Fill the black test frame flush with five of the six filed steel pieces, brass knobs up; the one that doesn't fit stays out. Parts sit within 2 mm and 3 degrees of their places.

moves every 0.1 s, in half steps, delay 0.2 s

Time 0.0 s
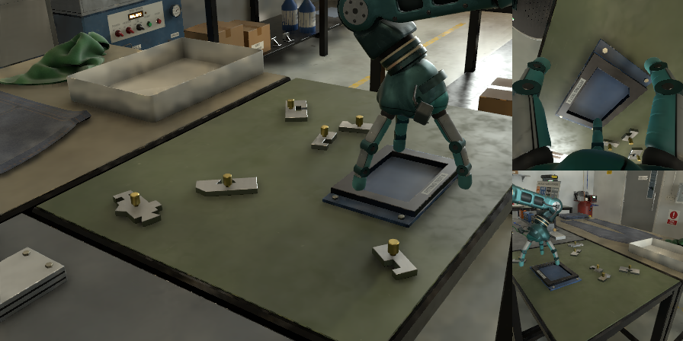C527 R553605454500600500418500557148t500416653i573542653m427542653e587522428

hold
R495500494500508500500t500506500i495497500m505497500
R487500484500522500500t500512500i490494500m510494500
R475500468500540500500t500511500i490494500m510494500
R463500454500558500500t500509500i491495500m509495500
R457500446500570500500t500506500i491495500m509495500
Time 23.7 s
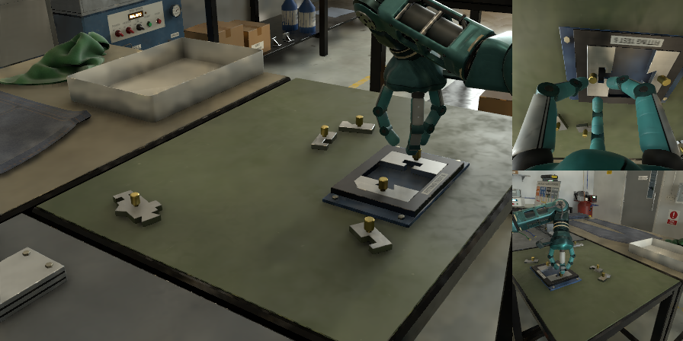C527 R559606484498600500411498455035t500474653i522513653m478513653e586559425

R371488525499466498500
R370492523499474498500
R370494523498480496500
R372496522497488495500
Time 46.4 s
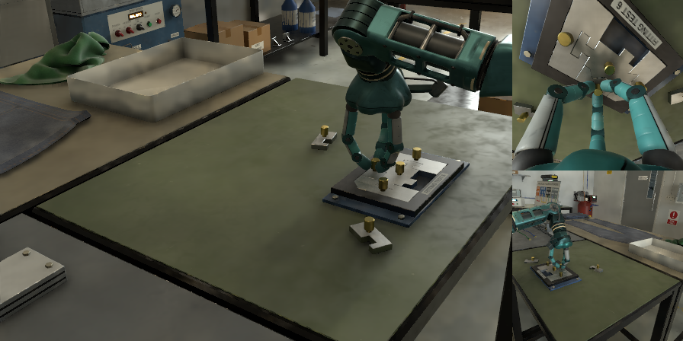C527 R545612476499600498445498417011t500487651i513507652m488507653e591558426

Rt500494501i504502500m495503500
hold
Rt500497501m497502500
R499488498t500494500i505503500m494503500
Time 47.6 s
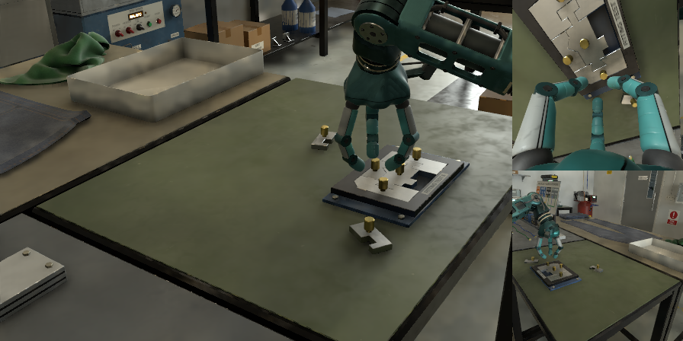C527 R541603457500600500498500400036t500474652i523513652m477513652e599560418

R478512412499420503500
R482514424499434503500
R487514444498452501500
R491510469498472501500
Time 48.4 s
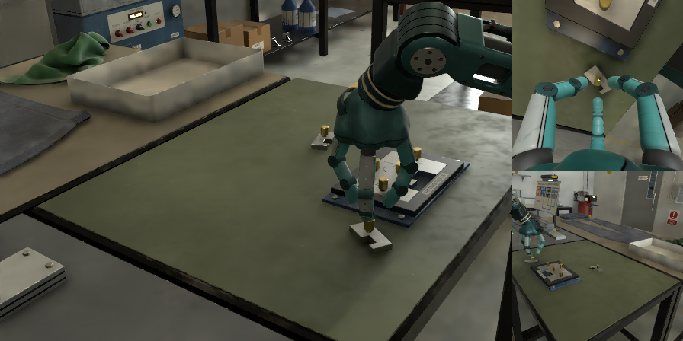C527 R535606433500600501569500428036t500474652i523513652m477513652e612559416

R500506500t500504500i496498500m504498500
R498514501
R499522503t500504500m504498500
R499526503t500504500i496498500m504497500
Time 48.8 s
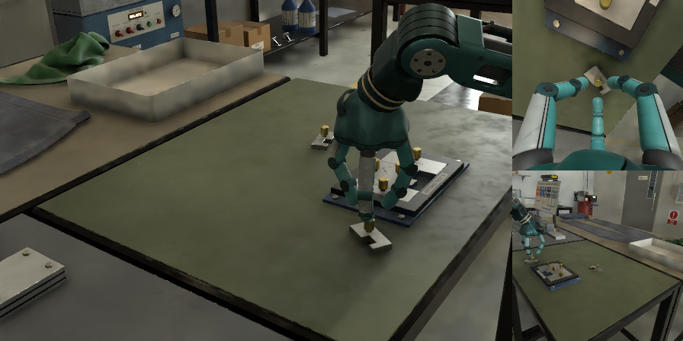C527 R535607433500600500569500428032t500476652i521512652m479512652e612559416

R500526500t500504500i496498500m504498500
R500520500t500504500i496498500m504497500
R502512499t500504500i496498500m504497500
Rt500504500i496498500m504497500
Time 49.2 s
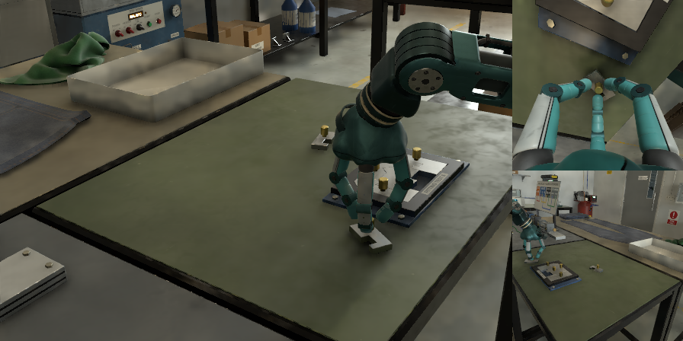C527 R535611433500600500569500427023t500480652i518510652m483510653e613559416

Rt500504500i496498500m505497500
Rt500504500i496498500m501500499
Rt500504500i496498500m500500499
R498502501t500499500i499499499m502499499
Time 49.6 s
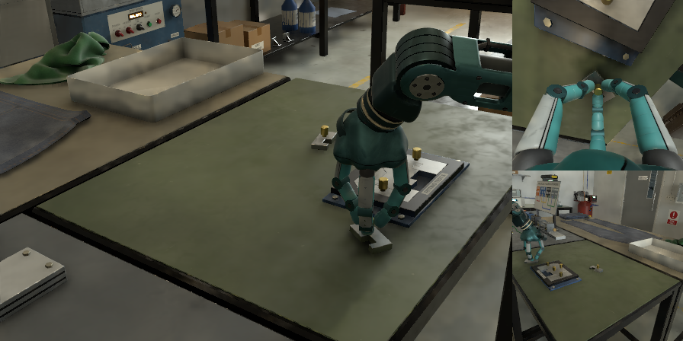C527 R535613433500600500569500428013t500486652i513508653m488507653e613559416

Rt500511494i484491490m518489490
Rt500520487i474485480m528484480
R500500500t500523486i471484477m530483477
R500500500i472484478m528484478
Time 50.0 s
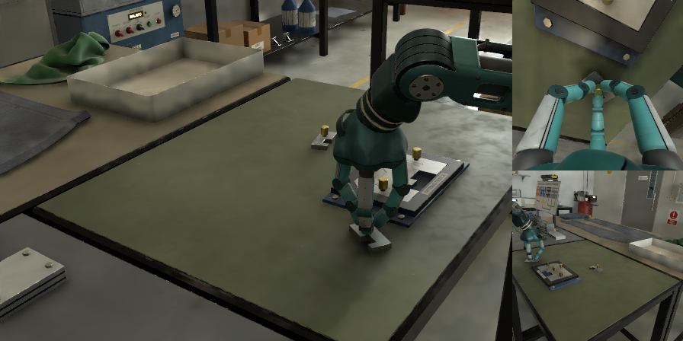C527 R535613433500600500569500427010t500487652i512507652m489507652e613559416

Rt500521487
hold
hold
R500486500
R500464500
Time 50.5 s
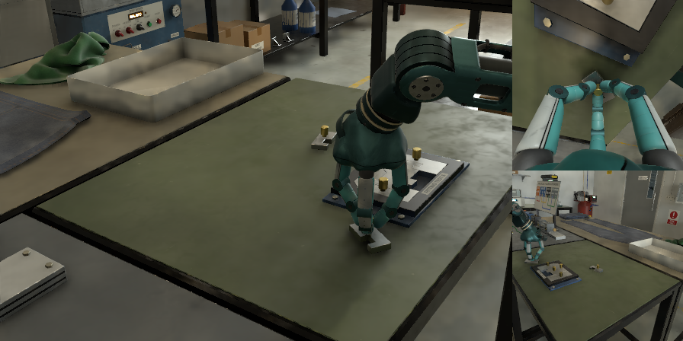C527 R535613433500600500569500427008t500488651i511506652m490506651e613559416

R516450519500516500500
R540444549497542499500
R561456577497564499500t500524484i469482474m531482474
R573476591499578498500t500527481i466480469m534480470
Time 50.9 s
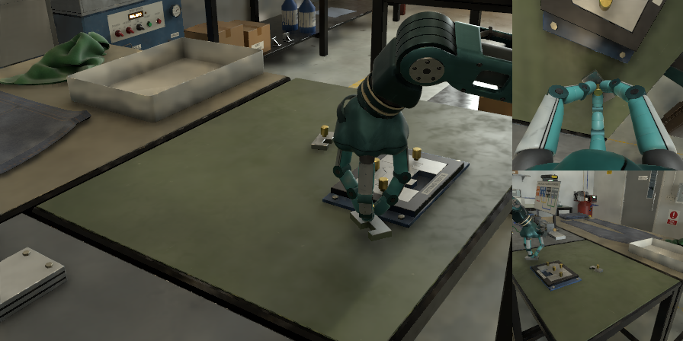C527 R536607434500600500566500425008t500488651i511506652m490506652e613559415

R578494597499582498500t500530479i463479465m537479466
R578504597499582498500t500529479
R567514585499572498500
R552526563499556498500
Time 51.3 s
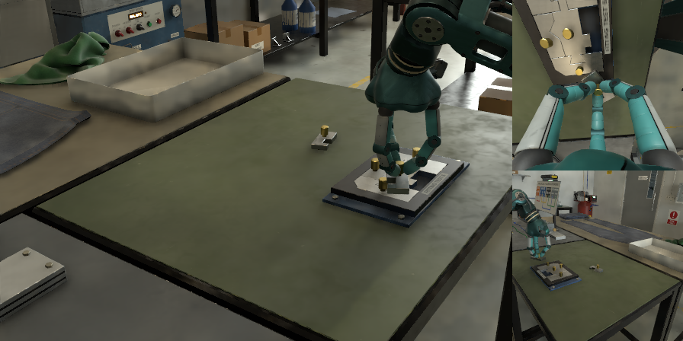C527 R551601452499600498518498402007t500489651i511506651m490506651e614559413

R531530538501532497500
R513524516501514497500
R502514504
hold
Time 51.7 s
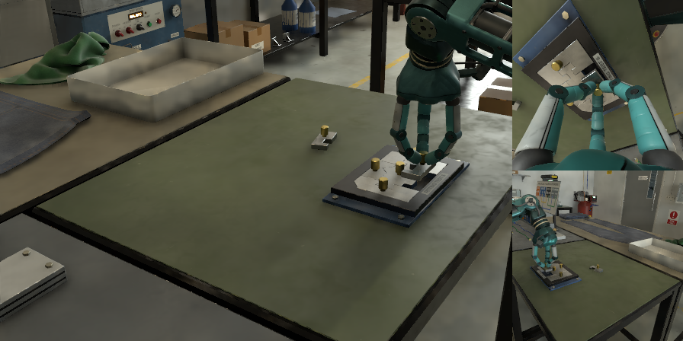C527 R562606466499600496477496403007t500489651i511506651m490506651e611559412

hold
hold
R500502500
R500504500501498502500
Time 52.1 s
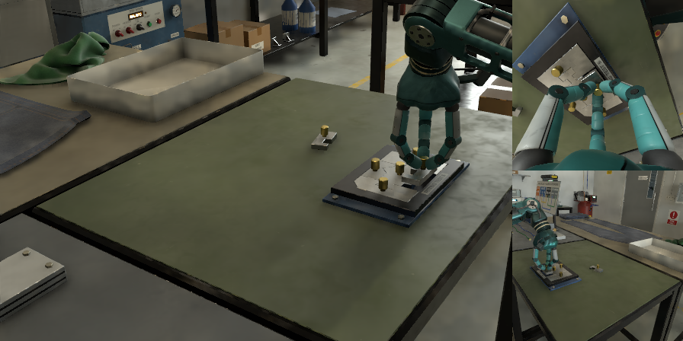C527 R562608467499600497476497403007t500489651i511506651m490506651e610559412

R500506500
R500508500500498500500
R500508500
R500508500
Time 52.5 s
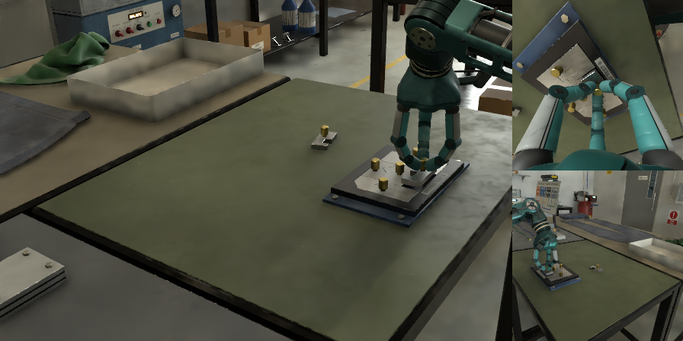C527 R562608467499600497477497403007t500489651i511506651m490506651e611559412

R500508500
R500510500
R500510500
R500510500
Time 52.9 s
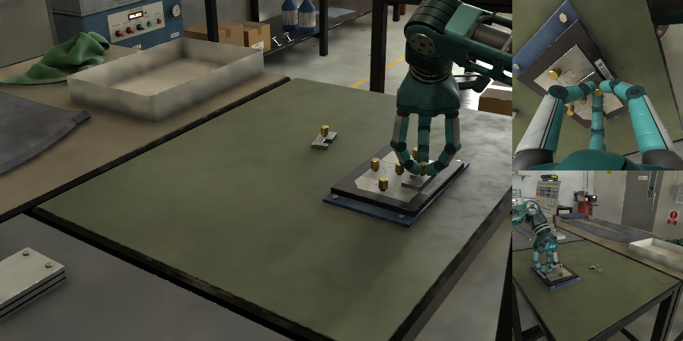C527 R562611467499600497477497403007t500489651i511506651m490506651e611559412

R500506500
hold
hold
Rt500521487i472483478m528484479
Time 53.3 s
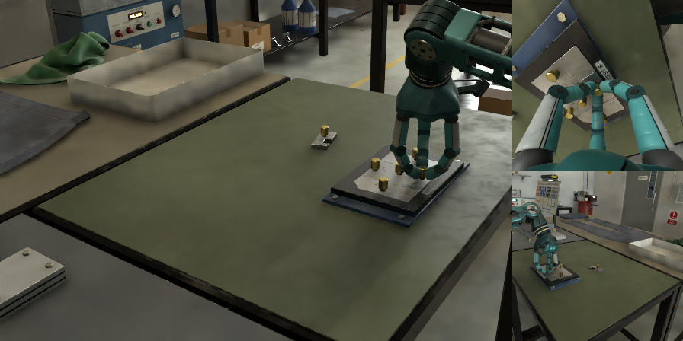C527 R562612467499600497477497403007t500489651i511506651m490506651e611559412

R500502500t500506497i491495495m509495495
R500500500t500499500i501500500m499500500
Rt500499500
R500502500t500499500i501501500m499501500
Rt500498499i501501499m499501499
Rt500497499i502501499m498501499
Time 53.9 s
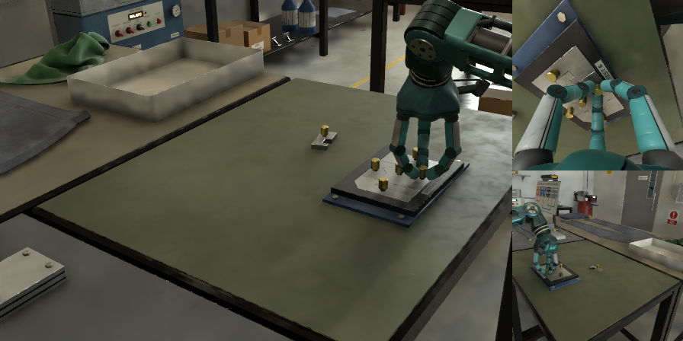C527 R562612467499600497477497403011t500487651i513507652m488507652e611559412

hold
R500496500t500498500i502501500m497502500
R500480500t500491501i507504501m491505501
R500460500t500485502i512507501m487508501
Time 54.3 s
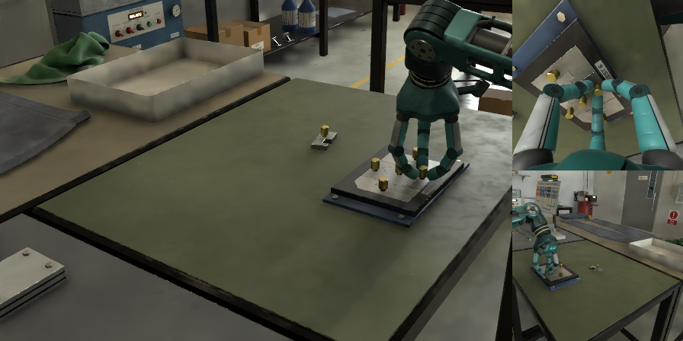C527 R562612467499600497477497403016t500484650i515508651m487508651e611559412

R500440500t500481502i516509501m484509501
R500426500t500486501i513507501m487507501
R500418500
R500420500
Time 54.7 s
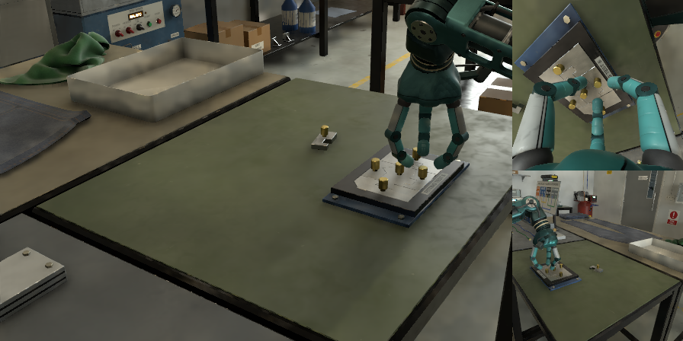C527 R562604467499600497477497403043t500469652i525515652m475515652e610559412

R499434498504500498500
R497452499505500497500
R500476500
R500492500
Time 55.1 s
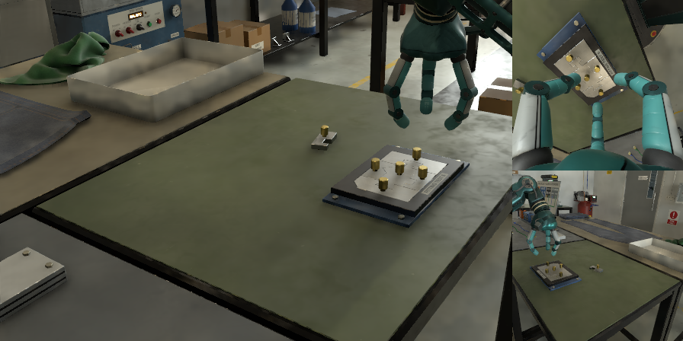C527 R562588467499600499477499403060t500462652i533519653m467519653e606560415

hold
hold
hold
hold
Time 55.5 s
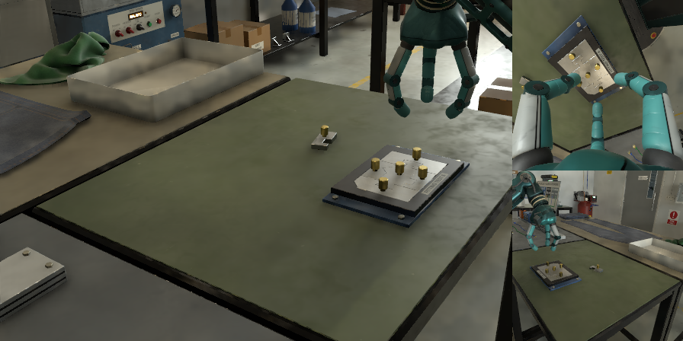C527 R562585466500600500477500403060t500462652i533519653m467519653e605560416

hold
hold
hold
hold
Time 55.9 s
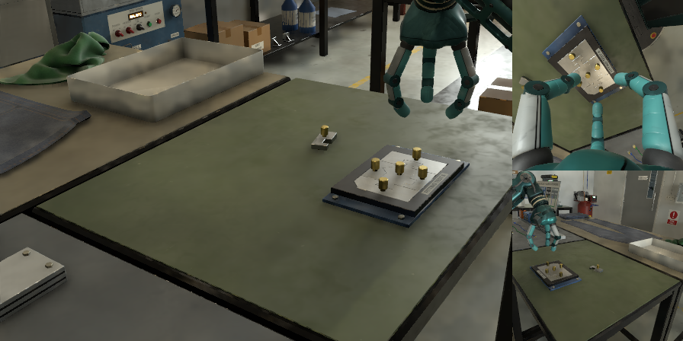C527 R562585466500600500477500403060t500462652i533519653m467519653e605560416

hold
hold
hold
hold
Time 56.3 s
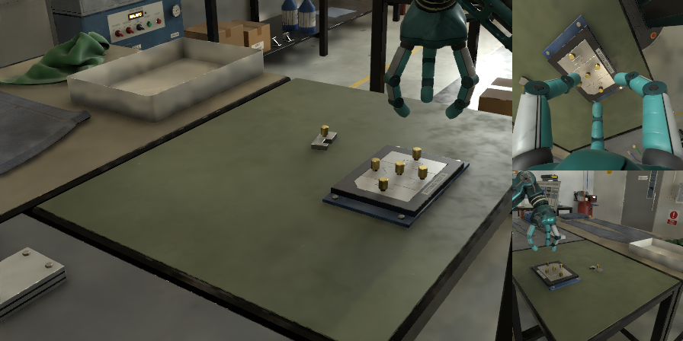C527 R562585466500600500477500403060t500462652i533519653m467519653e605560416

done
